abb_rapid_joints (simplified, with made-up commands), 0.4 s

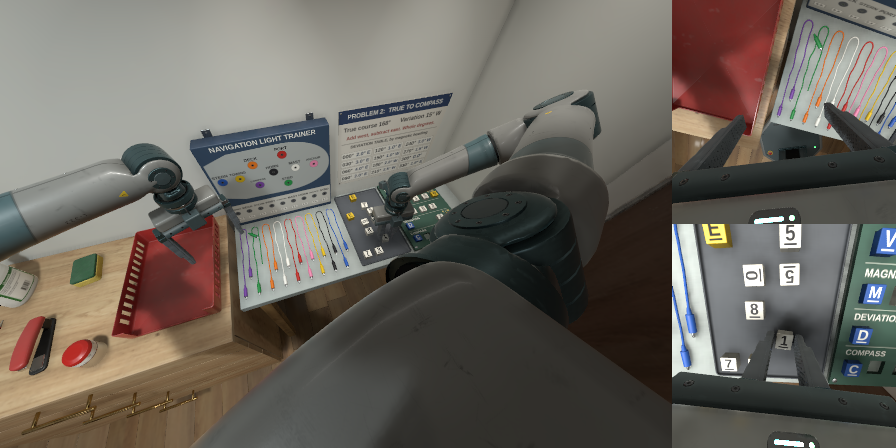R joints 46 85 -92 120 59 -53 75, 322 -500 27, 0 0 -100, -50 -87 0, 33. L joints 86 14 -95 98 -95 84 -95, 559 -21 222, 0 0 -100, 0 -100 0, 128. Torso joints 854. Base. Camera 109 -52 749, 43 -39 -81, -67 -74 0
T_ROB_R: MoveAbsJ [45.7,85.5,-92.2,120.5,58.8,-53.4,75.4], v10, fine, tool0;
T_ROB_R: g_MoveTo 32.8;
T_ROB_L: MoveAbsJ [86.3,13.9,-95.3,98.3,-94.6,84.4,-95.3], v10, fine, tool0;
T_ROB_L: g_MoveTo 128.0;
Set_torso [853.6];
Set_base [0.0,0.0,0.0];

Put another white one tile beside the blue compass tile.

T_ROB_R: MoveAbsJ [45.6,85.6,-92.2,120.9,58.0,-53.5,76.1], v10, fine, tool0;
T_ROB_R: g_MoveTo 0.0;
